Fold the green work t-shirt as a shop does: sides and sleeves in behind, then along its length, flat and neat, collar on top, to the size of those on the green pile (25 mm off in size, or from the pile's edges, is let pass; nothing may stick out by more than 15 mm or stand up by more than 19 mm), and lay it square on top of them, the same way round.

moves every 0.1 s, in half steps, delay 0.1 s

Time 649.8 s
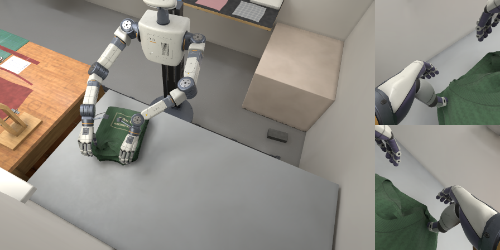C557 R378801401503595469495469405070t515504624i521590626m504590625r487590622l473587610e370769521 L426801391486595472528531591070t515496624i521411625m504411625r488410621l472409609e510742467

R500508500
R500508500
R500508500
R500508498 Lt499499500
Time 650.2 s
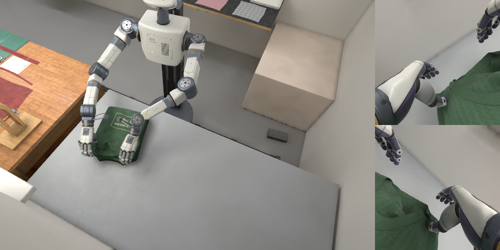C557 R378802401503595469495469405070t515504624i521590626m504590625r487590622l473587610e370770521 L426801391486595472528531591069t515495624i521411625m504411625r488410621l472409609e510742467

R500500500
hold
Rt500500501
R500502498
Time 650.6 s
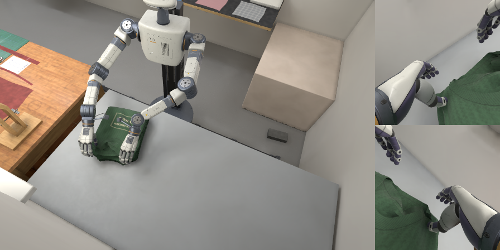C557 R378802401503595469495470405070t515505624i521590626m504590625r487590622l473587610e370770521 L426802391486595472528531591069t515495624i521411625m504411625r488410621l472409609e510742467

hold
Lt500500501
Rt500499500
R498504496498500500500 L500502498
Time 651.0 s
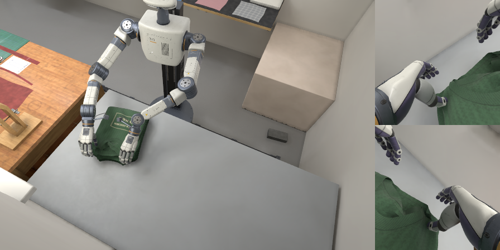C557 R378802401503595469495470405070t515505625i521590626m504590625r487590622l473587610e370770521 L426801391486595472528531591070t515496625i521411625m504411625r488410621l472409609e510742467

R498504494 L500502496t500499500
R498506492498500500500t499500499 L500504494
R498506492 L500504492498500500500
R496504492498500500500 L502502492t499499499
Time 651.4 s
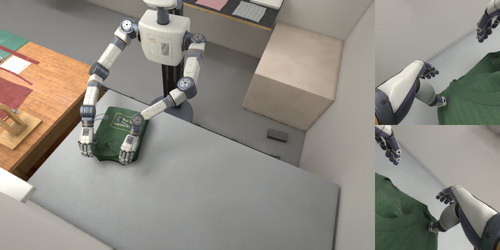C557 R378802400503595469496469405073t515502624i521590626m504590625r487590622l473588610e371769520 L427802390486595472528531591070t515496625i521411625m504411625r488410621l472409609e510742467

R496504490496500500500 L502502492498500500500
R496504490t499503500 L502502490496500500500
R496504490496500502500 L500502490
R496504490496500502500t500504501 L500502490
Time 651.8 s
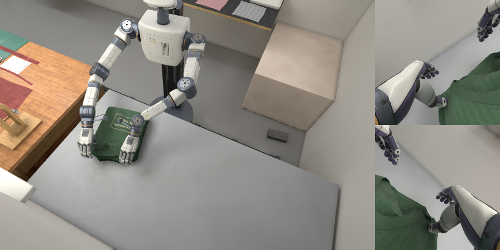C557 R377802398503594467496467406072t515502624i521590626m504590625r487590622l473588610e372769519 L427802389486594470528533590071t515496624i521411625m504411625r488410621l472409609e510743467

R496504490 L500502492498500500500
R496504490496500500500t500504501 L500502492496500500500t500498500
R496504490 L500502492
R498504490t499504500 L502502492
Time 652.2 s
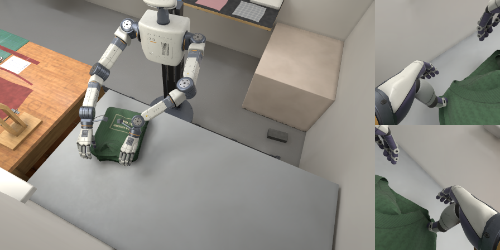C557 R377802397503594465496465406071t515503625i521590626m504590625r487590622l473588610e373768518 L427801388486594468528535589070t515496624i521411625m504411625r488410621l472409609e509743467

R498504492498500500500 L500502492498500500500
R498504494
L500502496t499498501
hold
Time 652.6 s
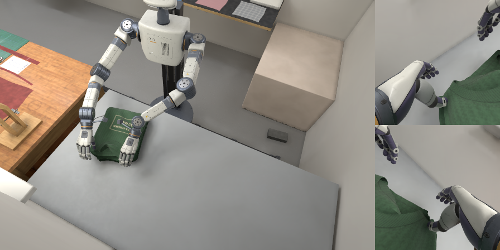C557 R377802396503593465496465407069t515506624i521590626m504590625r487590622l473588610e374768517 L427801387486593467528535589071t515496624i521411625m504411625r488410621l472409609e509744467

Lt499497501
hold
Rt499501500
hold
Lt499498500
Rt499500500
Lt499498499
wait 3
Rt498499500
hold
R498496498 L498494498
R498486496502500500500 L498484498502500500500
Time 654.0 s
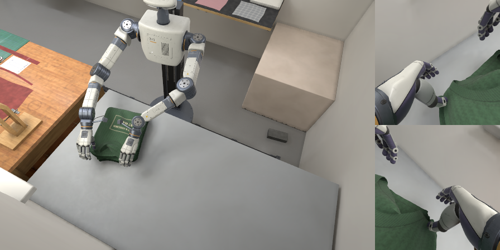C557 R377802396503593465496465407070t515505624i521590626m504590625r487590622l473588610e374768518 L427801387486593467528535589069t515495624i521411625m504411625r488410621l472409609e509743467

R498476496 L498476498504500500500t499499501
R500470498504500500500t500499500 L498472500504500500500t500501501
R500468500504500500500t501500500 L498470502504500500500
R500466500504500500500 L498468504506500500500
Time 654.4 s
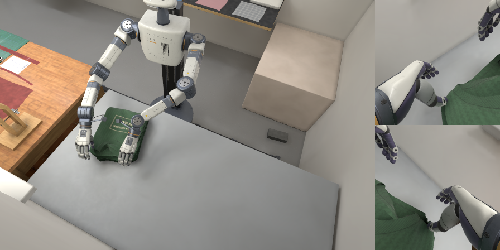C557 R376798395503594467496467406071t514504624i521590626m504590625r487590622l473588610e373765516 L427797387486594470528533590069t514495625i521411625m504411625r488410621l472409609e509740467

R502468506506500500500t501500500 L500468506506500500500
R502468510506500500500 L500468510506500498500e506474498
R504466516506500498500 L502468516506500498500e512472498
R507468520506500498500 L501468520506500498500e512470498
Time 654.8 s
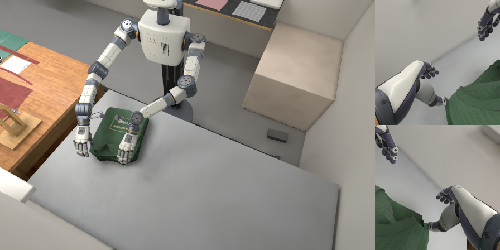C557 R376791397503595470495470405070t515504624i521590626m504590625r487590622l473588610e371763516 L427790388487595473528529591070t515495625i521411625m504411625r488410621l472409609e511735466

R507470522506500498500 L503474522506500500500
R505476522506500500500 L503478522506500500500
R507482524506500500500 L505482524506500500500
R509484526506500500500 L503482528506500498500
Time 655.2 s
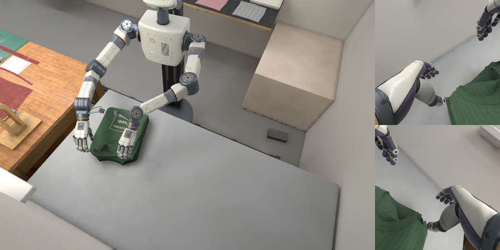C557 R378785401504596474495474404070t515504624i521590626m504590625r487590622l473588610e368761518 L427785393487597477528526592070t515495625i521411625m504411625r488410621l472409609e514731466

R507484532508500498500 L503484532508500498500
R509486536508500498500 L503486536508500498500
R509488538508500498500 L505488540508500500500
R509488540 L505488542506500500500
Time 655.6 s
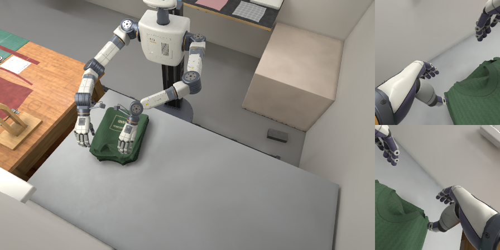C557 R379782408505598479495479402070t515504624i521590626m504590625r487590622l473588610e364762521 L428782400488598482529521594070t515495625i521411625m504411625r488410621l472409609e517729466

R509488542506498498500 L507490542506500498500
R509492542508498498500e477496521 L505492542508500498500e516482500
R507496530 L505494530
R504498514504500500500 L502498514
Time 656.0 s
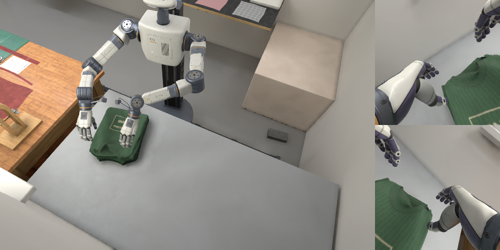C557 R381780417506598483495483402070t515504624i521590626m504590625r487590622l473588610e360762526 L429780409489598486529516594070t515495625i521411625m504411625r488410621l472409609e521726466

hold
R500500498
hold
hold
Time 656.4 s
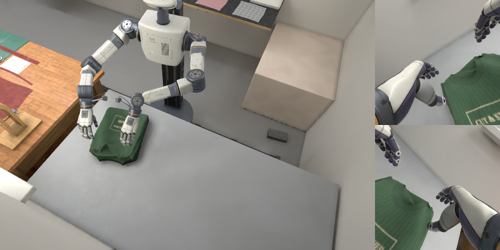C557 R382780418506599484495484401070t515504624i521590626m504590625r487590622l473588610e360762526 L430780409489598487529516595070t515495625i521411625m504411625r488410621l472409609e521726466

hold
L498500502
R500500500
hold
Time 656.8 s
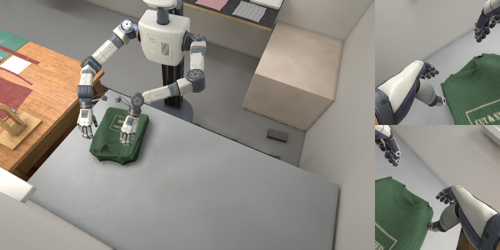C557 R382780418506599484495484401070t515504624i521590626m504590625r487590622l473588610e360762526 L430780410489599487529516594070t515495625i521411625m504411625r488410621l472409609e521726466

hold
R503496518502500500500 L503496518504502500500
R507492536506500498500 L505492534506502498500
R509492544508500498500 L507492542508500498500
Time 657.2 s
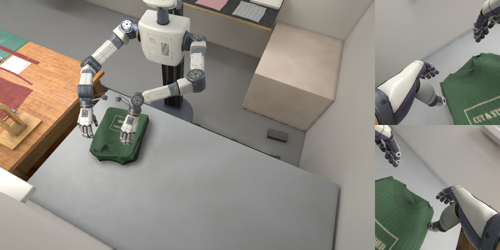C557 R382779421506599486495486401070t515504624i521590626m504590625r487590622l473588610e358762528 L430779413489599489530514595070t515495625i521411625m504411625r488410621l472409609e522725466

R507494542508500500500 L507494542508500498500
R507498540508500500500 L507498540508500500500
R507498538508500498500 L507498538506500500500
R507500540508500498500 L507498538506500498500e510488502
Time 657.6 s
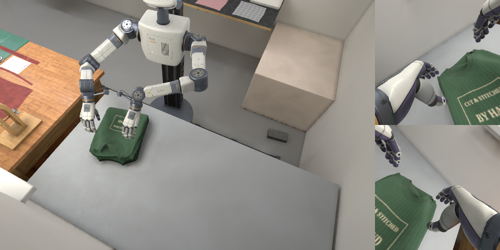C557 R384778430507599491495491401070t515504624i521590626m504590625r487590622l473588610e355762531 L431779422490599494529509595070t515495625i521411625m504411625r488410621l472409609e525724466

R509498540506500498500 L507498540508500498500e508486502
R507498540506500500500 L507500540508500498500
R507498540508500500500 L507500540508500500500
R507500538508500498500 L507500538506500500500
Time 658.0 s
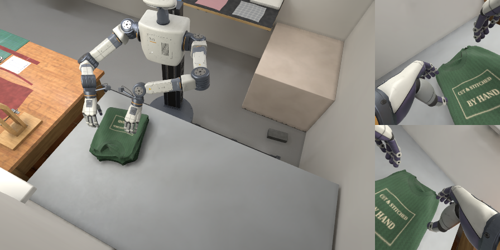C557 R386778438507600495494496400070t515504624i521590626m504590625r487590622l473588610e352763535 L433778430491600499529504596070t515495625i521411625m504411625r488410621l472409609e528722466

R507500536506500498500 L507500536506500498500
R505500522 L505500522
R502500510502500500500
L500500500
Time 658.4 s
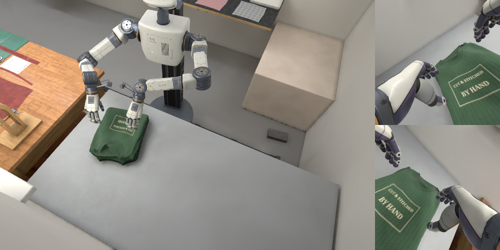C557 R387778443508600498494498400070t515504624i521590626m504590625r487590622l473588610e351763538 L434778435492600501529501596070t515495625i521411625m504411625r488410621l472409609e529722466

hold
R500500498
R500500506502500500500 L500500510502502500500
R505500520504500500500 L503500524504500500500
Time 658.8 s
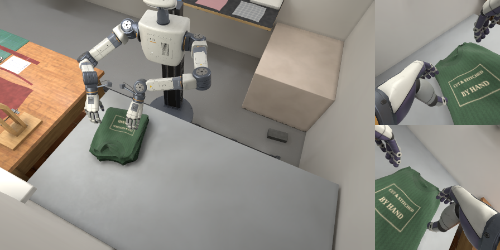C557 R387778444508600499494499400070t515504624i521590626m504590625r487590622l473588610e351763538 L434778436492600502530501595070t515495625i521411625m504411625r488410621l472409609e529722466

R507500532506498498500 L505500532506500500500
R507500538506498498500 L507500536506500500500e506492502
R505500536506500500500 L507500536506500500500e506490502
R507502536506500500500 L507502536506500498500
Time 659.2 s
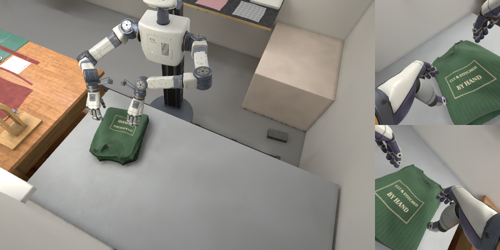C557 R388778451509600502495503400070t515504624i521590626m504590625r487590622l473588610e349763541 L435778443492600506530497595070t515495625i521411625m504411625r488410621l472409609e530721466

R507502534506500498500 L505502534506500498500
R505502534506500498500 L505502532506500498500
R505500532506500500500 L505500532506500500500
R507500532506500500500 L507500532506500500500
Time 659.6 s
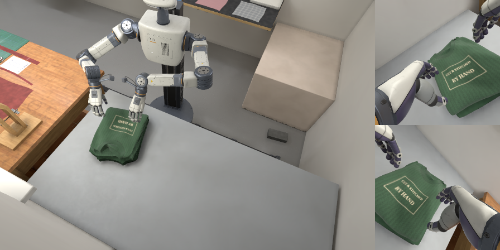C557 R390779458510599506495507400070t515504624i521590626m504590625r487590622l473588610e347763544 L437778450493599509529493595070t515495625i521411625m504411625r488410621l472409609e531720466

R505502530506500500500 L505502530506500500500
R505502528506500498500 L505502528506500498500
R503502522 L503502522
hold
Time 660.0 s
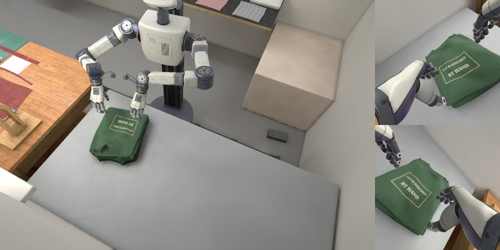C557 R391779464511599510495510401070t515504624i521590626m504590625r487590622l473588610e346763547 L438779455494599513529490595070t515495625i521411625m504411625r488410621l472409609e532721466

R500500502 L500500504
R502500500
hold
R500500498 L500500498
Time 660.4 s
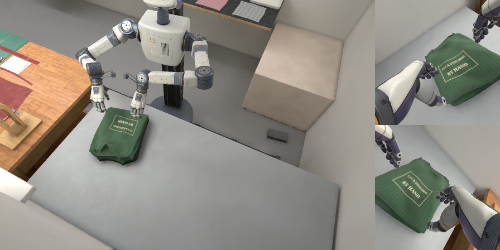C557 R391779464511599510495510401070t515504624i521590626m504590625r487590622l473588610e346763547 L438779456494599513529489595070t515495625i521411625m504411625r488410621l472409609e531720466

R498500488498498500500 L498500488498502502500
R497500476496498500500 L493500476496504502500
R497500468494496502500 L493502466494504502500e498500500
R495500464494496502500 L491502462494504500500e496498500
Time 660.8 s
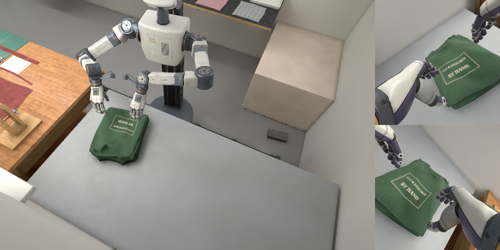C557 R390779460510599508496508400070t515504624i521590626m504590625r487590622l473588610e347764545 L437779452493599511531492595070t515495625i521411625m504411625r488410621l472409609e532721466

R495500462492496500500e506496484 L491500458492504502500e496500498
R493500458492496500500 L489500456492504502500
R493500454490494500500 L489500452492504502500
R495504450490494500500 L489502450490506502500
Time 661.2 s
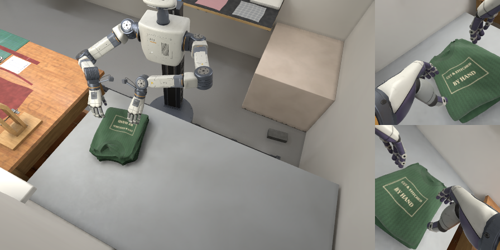C557 R389779451510599503500503400070t515504624i521590626m504590625r487590622l473588610e348763541 L434779443492599506534497594070t515495625i521411625m504411625r488410621l472409609e530722466

R495504448490494500500 L488504446490506502500
R492504446490494502500 L488504444490506504500
R492504446490494502500 L486504442490506504500e490508498
R492506444488494500500 L486506442488506504500e488506498
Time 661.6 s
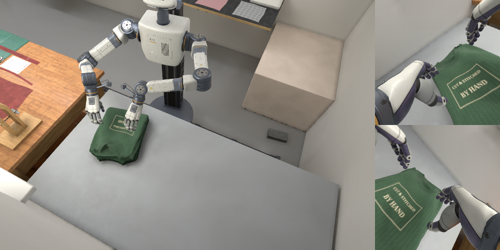C557 R387780440509600497505496400070t515504624i521590626m504590625r487590622l473588610e352764537 L432780431490600500539504592070t515495625i521411625m504411625r488410621l472409609e529724466

R492508442488494500500 L484508440488506502500
R492510442488494500500 L484510440488506502500
R494512442488494502500 L484510438488506504500
R494514442488494502500 L486512440488506504500
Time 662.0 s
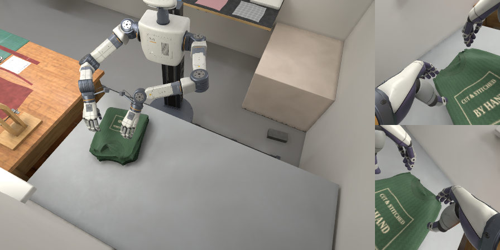C557 R386782428509599489509489401070t515504624i521590626m504590625r487590622l473588610e356764531 L428781418488599492543512590070t515495625i521411625m504411625r488410621l472409609e525727465

R494514444488494502500 L486514442490506504500
R494516446488494500500 L486516444490506502500
R495518448488494500500 L484518446490506502500e474516501
R495522450490494500500 L485520448488506504500e476516501
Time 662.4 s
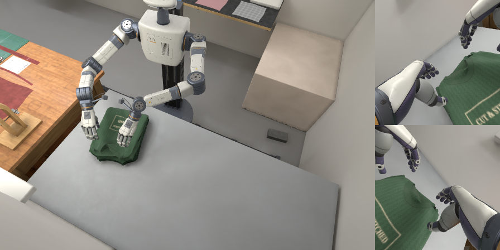C557 R385785416509598482514481403070t515504624i521590626m504590625r487590622l473588610e361765526 L425785407486598487546519587070t515495625i521411625m504411625r488410621l472409609e520731465

R495524452490496502500 L485524450488506504500
R497526456490496502500 L487528454490506502500
R499530462490494500500 L489530460490506502500
R497530466490494500500 L489530464492504502500
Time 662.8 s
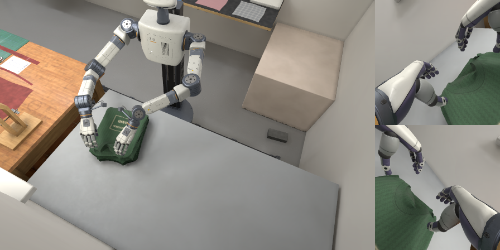C557 R384790407509597476518475405070t515504624i521590626m504590625r487590622l473588610e367765521 L422790397483597480550526583070t515495625i521411625m504411625r488410621l472409609e515736466

R499530472492496500500 L489530470492504502500
R501530476492496500500 L489530476492504502500
R499530482492498500500 L491530482492504502500
R502528488494498502500 L494528486494502502500
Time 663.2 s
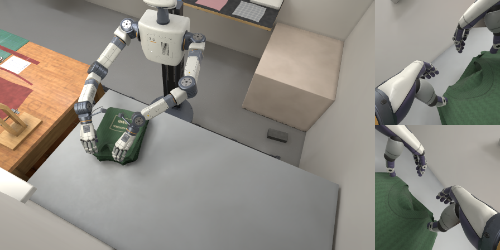C557 R384796402509595471521470407070t515504624i521590626m504590625r487590622l473588610e371767519 L420796392481595476552530580070t515495625i521411625m504411625r488410621l472409609e510741467

R500516494
L498506498
hold
hold
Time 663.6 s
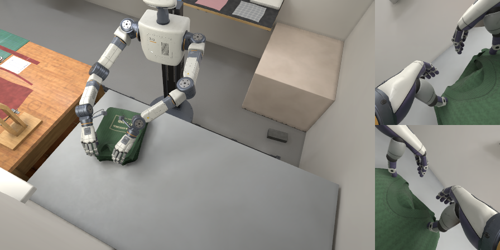C557 R384798401509595470521469407070t515504624i521590626m504590625r487590622l473588610e372767519 L420798391481595475552532579070t515495625i521411625m504411625r488410621l472409609e509743467

hold
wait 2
R500500500 L502500498
hold
hold
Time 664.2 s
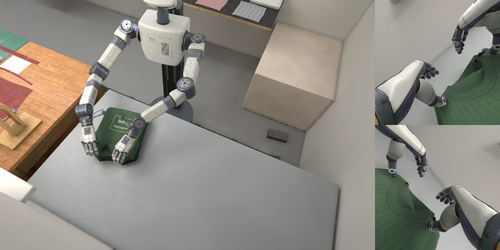C557 R384798401509595470521469407070t515504624i521590626m504590625r487590622l473588610e372767519 L420798390481595475552532579070t515495625i521411625m504411625r488410621l472409609e509743467

hold
R500502498 L500502502500502500500
R500504498498498498500 L500506502
R500508498 L500508502
R500510500 L500510500
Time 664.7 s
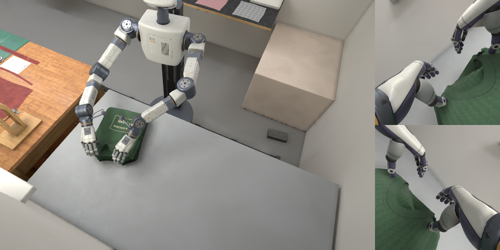C557 R384799400510595469522468408070t515504624i521590626m504590625r487590622l473588610e372768518 L420799391480595475552532579070t515495625i521411625m504411625r488410621l472409609e509743467

R500510500 L498510500
R500510500 L500510500
R500512500 L500510502
R500512500 L500510500
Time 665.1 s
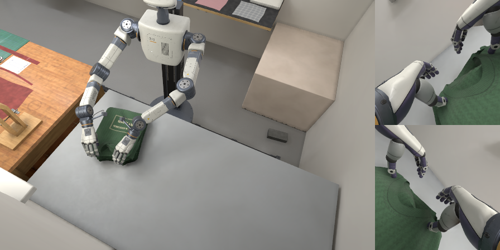C557 R384801400510595469522468408070t515504624i521590626m504590625r487590622l473588610e373768518 L420801391480595475552532579070t515495625i521411625m504411625r488410621l472409609e509745468

R500510500 L500510500t501501499
R500498500 L500498500
hold
hold
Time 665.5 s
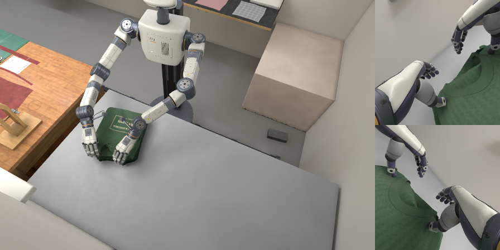C557 R384801400510595469522468408070t515504624i521590626m504590625r487590622l473588610e373769518 L420801391480595475553532579069t515495624i521411625m504411625r488410621l472409609e509745468

hold
hold
hold
R500502500 L500504498498500500500
R498506500 L500506498
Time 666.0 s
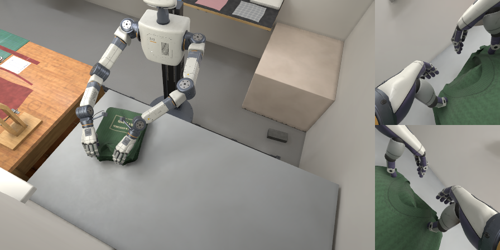C557 R384802400510595469522468408070t515504624i521590626m504590625r487590622l473588610e373769519 L420801391480595475553532579070t515495624i521411625m504411625r488410621l472409609e509745468

R498506500502500500500 Lt501501501
L502504498
R498502498 L506504496
L508504496
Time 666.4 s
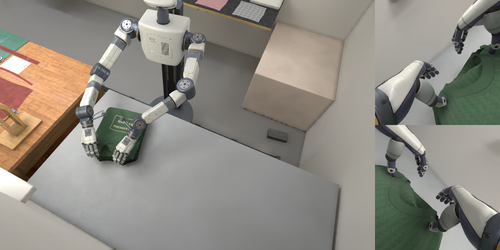C557 R384802401510595470522469408070t515505624i521590626m504590625r487590622l473588610e373768518 L420802390480595474553532579069t516495625i521411625m504411625r488410621l472409609e509745468

R496502498 L508504496
L508504496t498502499
R496502498 L510504496
L510504496t496503499
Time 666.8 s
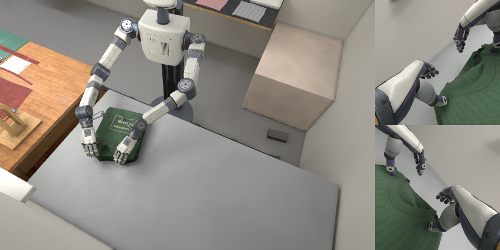C557 R383802400510595470522469408070t516505625i521590626m504590625r487590622l473588610e373768518 L422802390480595474552532579069t518494624i521411625m504411625r488410621l472409609e510745467

R496502500t499499500 L510504496
L510504496t496503500
R496504498 L510504494t496503500
Rt498499500 L510504494
